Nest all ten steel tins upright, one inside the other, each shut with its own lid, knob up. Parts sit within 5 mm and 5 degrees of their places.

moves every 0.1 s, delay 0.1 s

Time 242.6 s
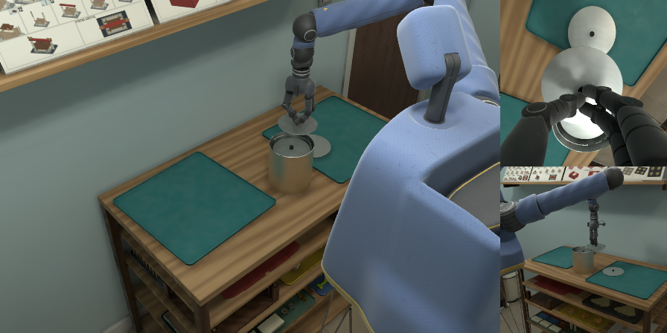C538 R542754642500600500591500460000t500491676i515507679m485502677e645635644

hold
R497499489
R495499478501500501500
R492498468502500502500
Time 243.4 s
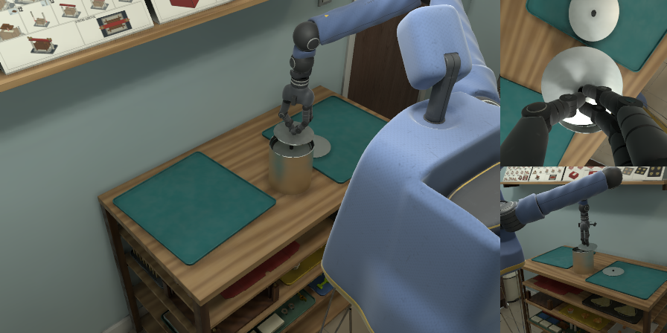C538 R537754625496600504591505460000t500491676i515507679m485502677e641634643

R494504478
R498509488500500501500
R500513495
R500512498
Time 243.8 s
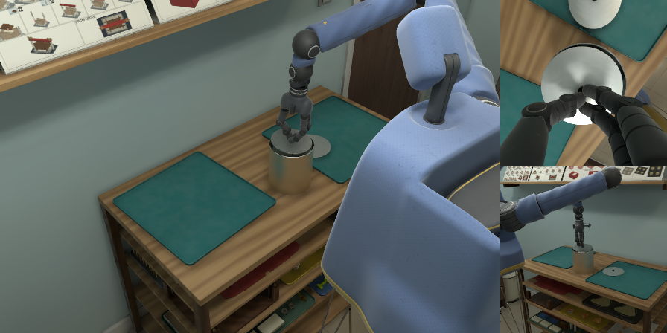C538 R535757618494600505591507460000t500491676i515507679m485502677e637635644

R499508499
R500503498
R501500498
R501501498499500498500
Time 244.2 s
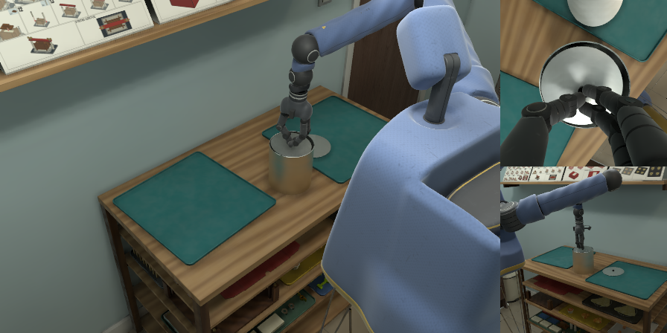C538 R535761618494600505591507460000t500491676i515507679m485502677e636638645

R500502499498500497500
R499503500497500496500
R498503500497500496500
hold
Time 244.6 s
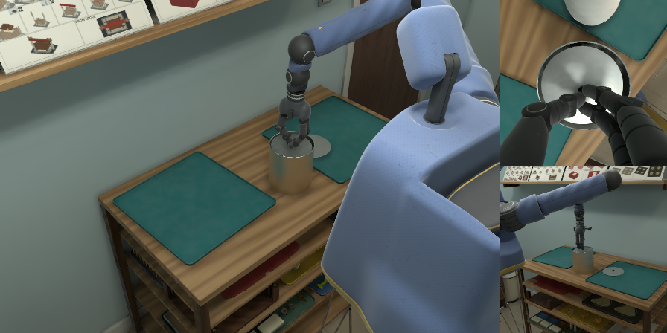C538 R535762618498600501591502460000t500491676i515507679m485502677e634639645

R499500499499500499500
R500499498
hold
hold
hold
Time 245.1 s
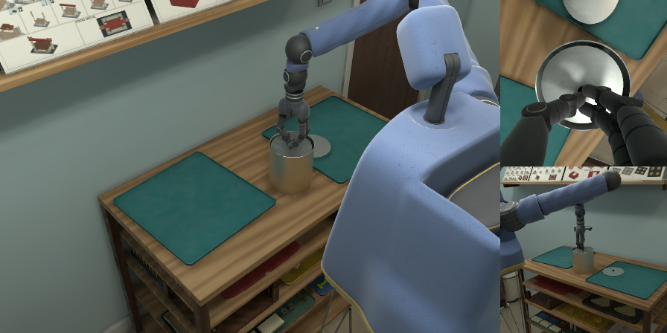C538 R535763618500600500591500460000t500491676i515507679m485502677e632639645

Rt500506497i500495497m500499499
Rt500496499i500505498m500509500
Rt500490500i500511499m500515501
Rt500488501i500512500m500514501
Rt500492501i500509501
hold
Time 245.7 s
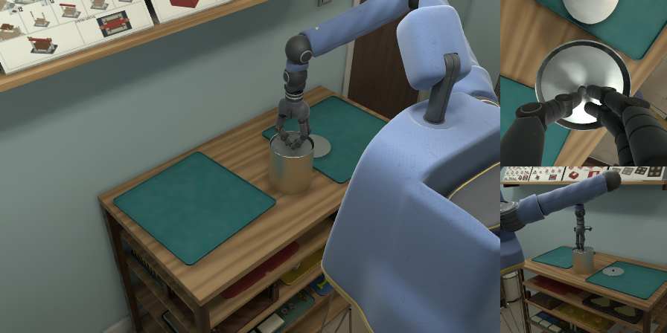C538 R535763618500600500591500460009t500483676i515515677m485514678e632639645

Ri500501500
R500498499m500501500
R500495499
R500491499
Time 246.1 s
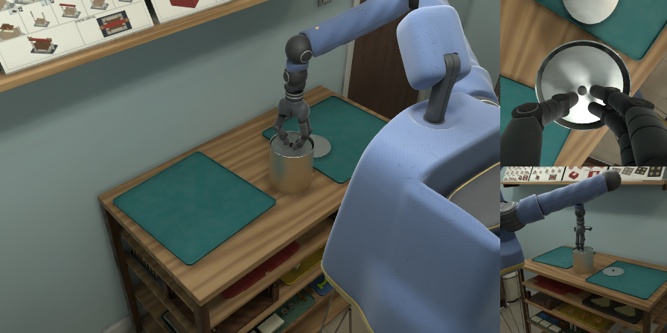C538 R535763618500600500591500460016t500480677i515519678m485518678e632639645

R500484499e505491498
R502477503e508487496
R507476515
R513482528
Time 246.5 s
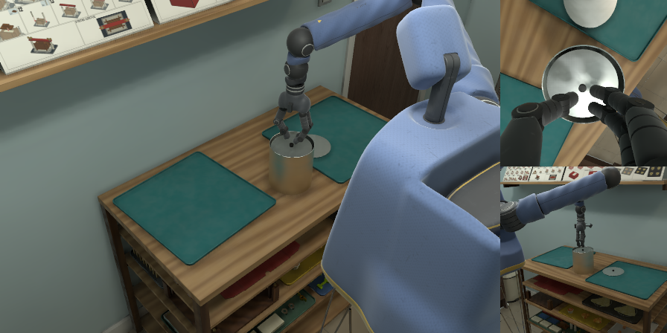C538 R536756619500600500592500460016t500480677i515519678m485519678e634635644

R519495539
R521506545e527508502
R522515546
R521518544
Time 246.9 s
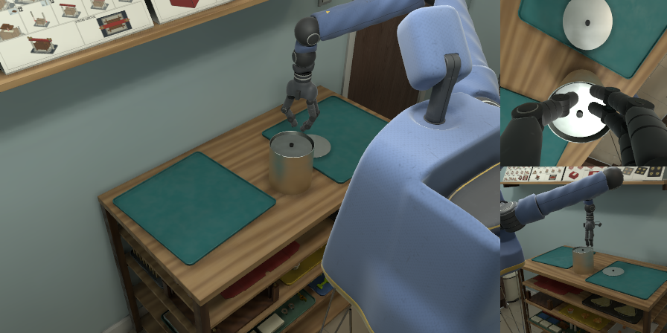C538 R544755637500600499592500460016t500480677i515519678m485519678e645635644

R520522542
R519525541e516518504
R519529539e512519504
R518533537e509519504
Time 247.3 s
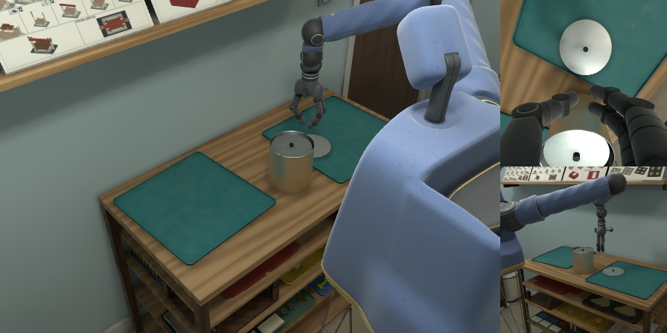C538 R553766655500600498592499460016t500480677i515519678m485519678e653642645

R515538532e505521504
R513542526
R509544519
R506545512
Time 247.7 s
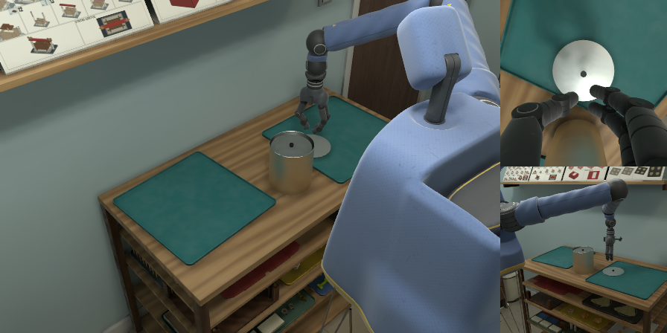C538 R560783668501600498592499460016t500480677i515519678m485519678e655650646

R503537504
R500525500
R499511498
hold
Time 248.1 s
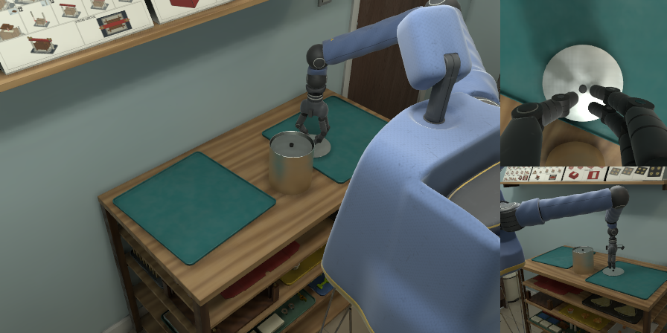C538 R561797671501600499592499460016t500480677i515519678m485519678e653659648

R500498499501500501500
R500498499
hold
hold
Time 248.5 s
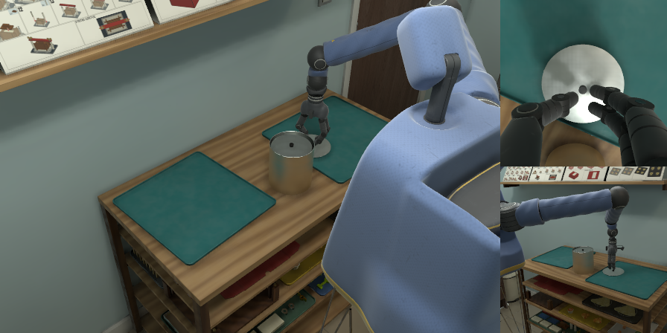C538 R561797671500600500592500460016t500480677i515519678m485519678e654660648

hold
R499498499
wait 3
R500504498t500505500i500496500m500495500e495502501
R500508497
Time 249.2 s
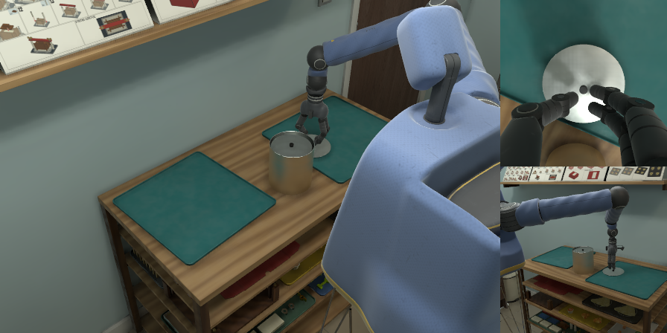C538 R561797671500600500592500460016t500480677i515519678m485519678e654660648

R500508497t500505500i500496500m500495500
R500506497t500505500i500496500m500495500
R500502498t500505500i500496500m500495500
Rt500505500i500496500m500495500
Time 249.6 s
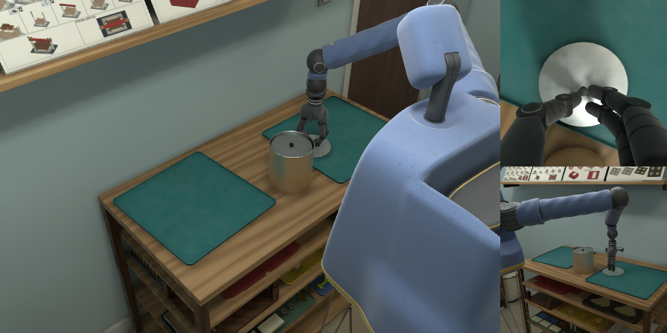C538 R561801670500600500592500460005t500486677i515514678m485513678e652661649

Rt500504500i500496500m500495500
Ri500496500
Ri500496500
Rt500504499i500498500m500497499
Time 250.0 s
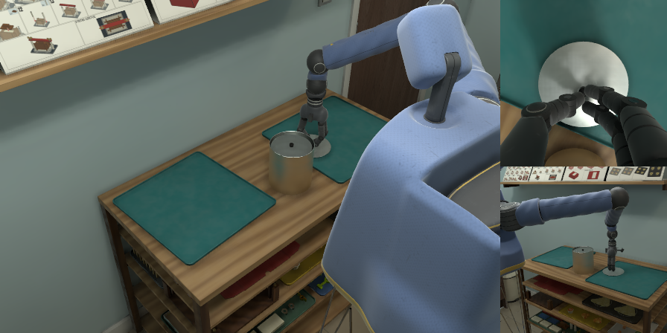C538 R561801670500600500592500460000t500491677i515510678m485508678e653661649

Rt500507497i500496498m500495498
Ri500497498
Rt500506497i500496498m500495498
hold
Ri500495498
hold
Rt500506497
Rt500507497
Ri500494498m500495498
R500497499t500508497
R500490499t500509496i500493497m500494497
R500480498
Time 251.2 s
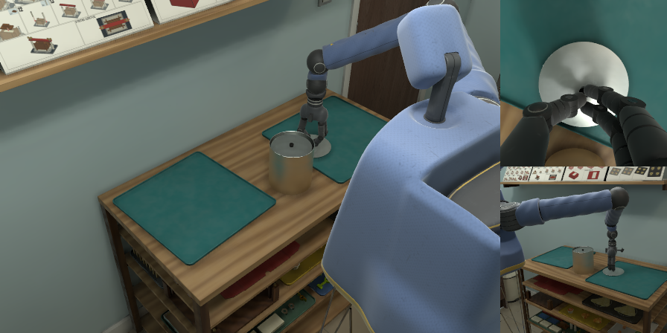C538 R561801670500600500592500460000t500493676i515510678m485505678e653661649

R499465497i500492497
R499453495t500509495m500493497
R496445493t500511495i500491496m500492497e505472494
R495444489
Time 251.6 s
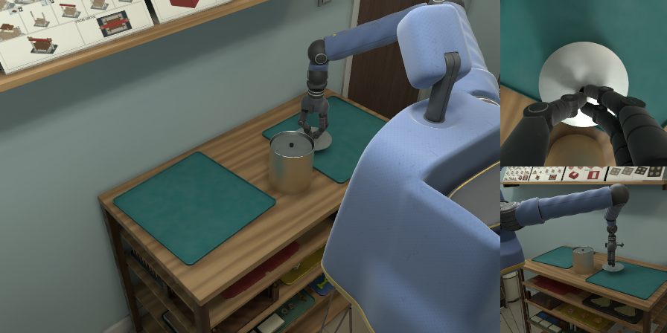C538 R561788670499600500592500460000t500494676i515510678m485505677e656655647

R493445484500500499500
R490446481t500510495
R488449476
R486453471e493477495
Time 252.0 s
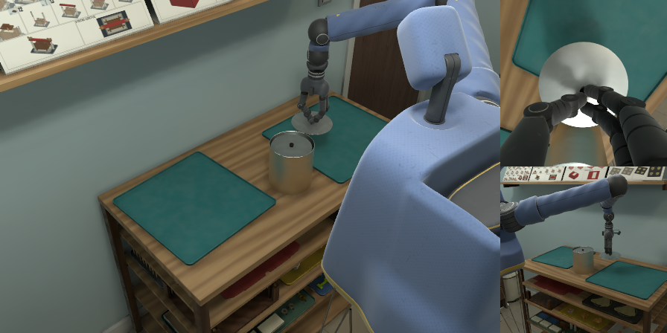C538 R558766664499600500591501460000t500494676i515510679m485504678e658643644

R487464471e491481496
R488476475e491487497
R493495484
R496508492
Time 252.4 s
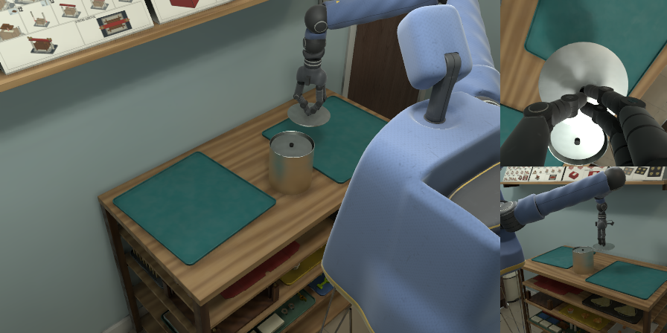C538 R553751654500600501591500460000t500494676i515510679m485504678e656635642

R499510497
hold
hold
hold
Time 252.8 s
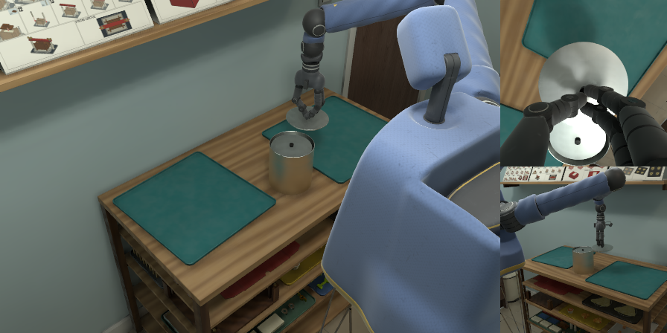C538 R552754652500600500591500460000t500494676i515510679m485504678e654636643

R500498498
R499499497
R495499488
R490499478
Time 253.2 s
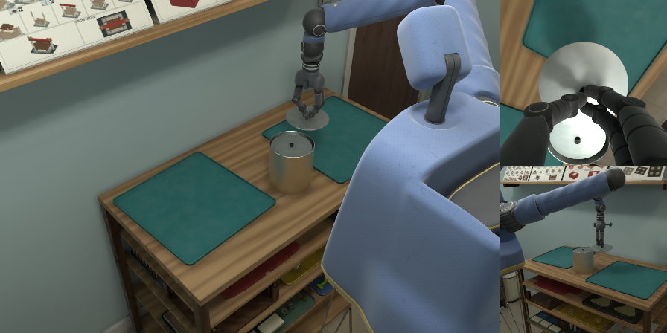C538 R552754652500600500591500460000t500494676i515510679m485504678e654636643

R486500468501500501500
R484500463501500502500
R483501460500500502500e486499501
R482500460500500502500
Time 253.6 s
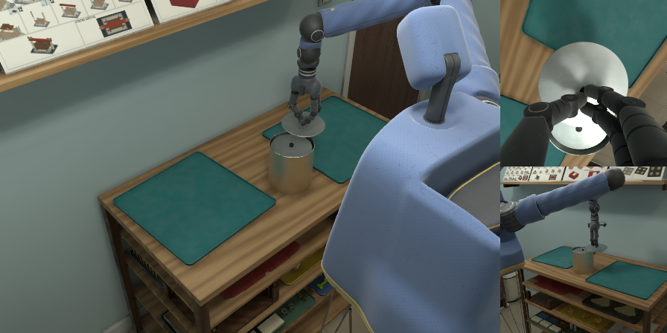C538 R546755641499600501591502460000t500494676i515510679m485504678e650636644

R482500461500500502500
R483501462500500502500
R486500467500500502500
R489500473
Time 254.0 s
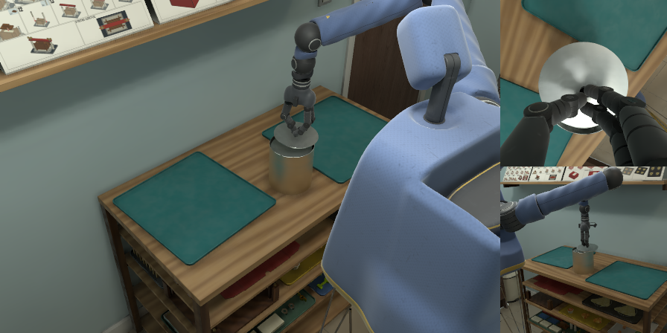C538 R539755627496600502591504460000t500494676i515510679m485504678e642636644

R494502484
R498504494
R501503498
R502502498
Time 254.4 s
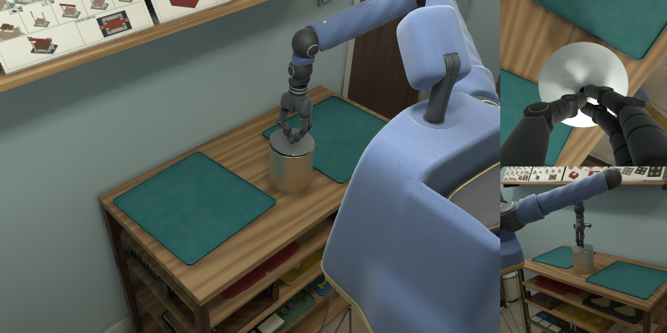C538 R535757618495600502591505460000t500494676i515510679m485504678e637637644

R500501498500500499500
R499502499499500497500e493499500
R498503499499500496500
R498503498499500496500
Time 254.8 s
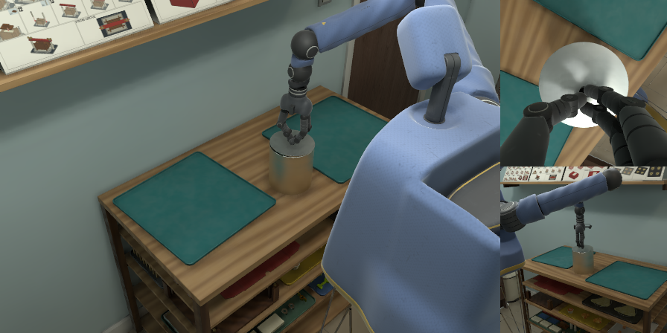C538 R536758618496600501591504460000t500493676i515510678m485504678e636637644

hold
hold
hold
hold
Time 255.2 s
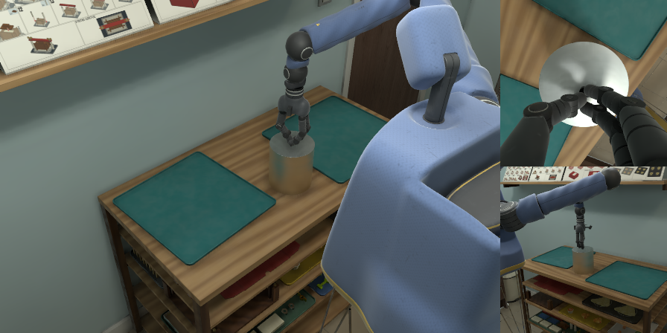C538 R535760618500600500591500459000t500493676i515510678m485504678e633636644

Rt500510495m500494497
Rt500501498i500499498m500502499
Rt500485500i500513499m500517500
Rt500480501i500518500m500526501
Rt500474501i500522501m500525501
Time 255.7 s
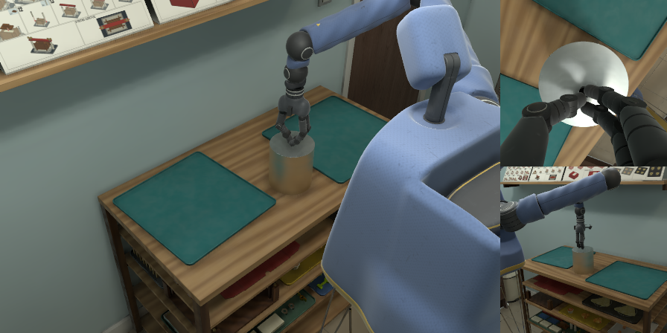C538 R535760618500600500591500460000t500491675i515511677m485508677e633636644

hold
hold
Rt500497500
R499498499
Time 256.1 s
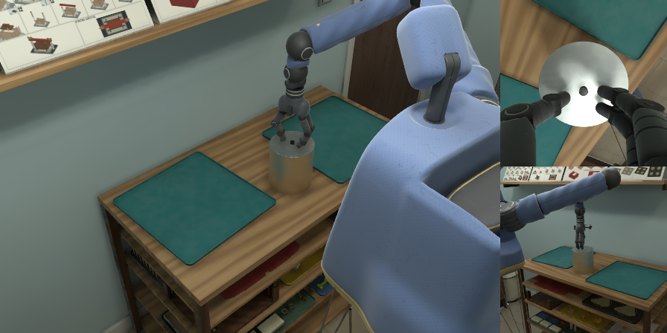C538 R535760618500600500591500460043t500466676i515532678m485532678e633636644

R499496499
R500492499
R500484498
R501476497
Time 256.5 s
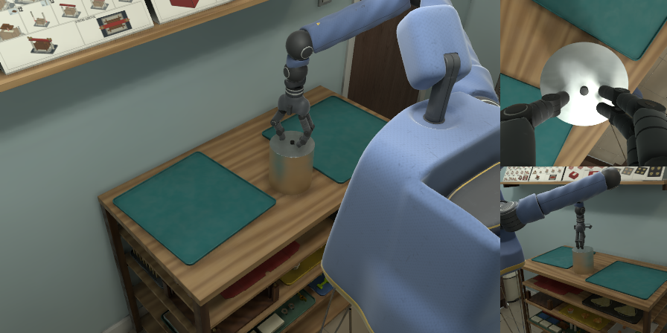C538 R535758618500600500591500459045t500466676i515533678m485533678e633636644

R506468492
R512463486e516480493
R519463478e520479492
R525467471e523481492
